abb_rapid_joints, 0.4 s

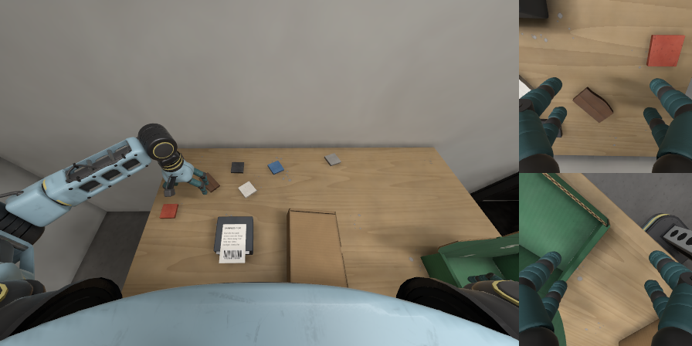R joints 33 141 -97 129 105 -29 -153, 93 -519 975, 0 0 -100, -63 77 0, 91, tips 19 -54 131, 19 54 131, -19 54 131, -19 -54 131. L joints 46 59 -58 116 67 -92 -38, 413 239 974, 0 0 -100, -2 100 0, 92, tips 19 54 131, 19 -54 131, -19 -54 131, -19 53 131. Torso joints 806. Base. Head 0 56. Camera 123 -1 1494, 56 0 -83, 0 -100 0
T_ROB_R: MoveAbsJ [32.6,141.3,-97.2,129.5,105.5,-28.9,-153.4], vmax, fine, tool0;
T_ROB_R: g_MoveTo 91.3;
T_ROB_R: Set_thumb [18.6,-54.0,130.9];
T_ROB_R: Set_index [18.6,53.6,131.0];
T_ROB_R: Set_middle [-18.6,54.0,130.9];
T_ROB_R: Set_ring [-18.6,-53.8,131.1];
T_ROB_L: MoveAbsJ [46.1,58.8,-58.3,116.1,67.5,-92.4,-38.0], vmax, fine, tool0;
T_ROB_L: g_MoveTo 91.6;
T_ROB_L: Set_thumb [18.6,54.2,131.1];
T_ROB_L: Set_index [18.6,-53.6,131.4];
T_ROB_L: Set_middle [-18.6,-53.7,131.4];
T_ROB_L: Set_ring [-18.6,53.4,131.3];
Set_torso [806.0];
Set_base [0.0,0.0,0.0];
Set_head [-0.1,56.1];

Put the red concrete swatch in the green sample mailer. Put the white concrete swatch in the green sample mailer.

T_ROB_R: MoveAbsJ [26.8,140.5,-91.3,135.8,98.0,-26.0,-139.3], vmax, fine, tool0;
T_ROB_R: g_MoveTo 91.5;
T_ROB_R: Set_thumb [18.6,-53.8,130.4];
T_ROB_R: Set_index [18.6,53.7,130.6];
T_ROB_R: Set_middle [-18.6,53.9,130.6];
T_ROB_R: Set_ring [-18.6,-54.0,130.7];
T_ROB_L: MoveAbsJ [43.5,66.5,-56.7,118.4,69.9,-88.7,-41.8], vmax, fine, tool0;
T_ROB_L: g_MoveTo 92.2;
T_ROB_L: Set_thumb [18.6,54.4,131.1];
T_ROB_L: Set_index [18.6,-53.3,131.1];
T_ROB_L: Set_middle [-18.6,-54.1,131.3];
T_ROB_L: Set_ring [-18.6,53.0,131.0];
Set_head [-0.2,55.9];
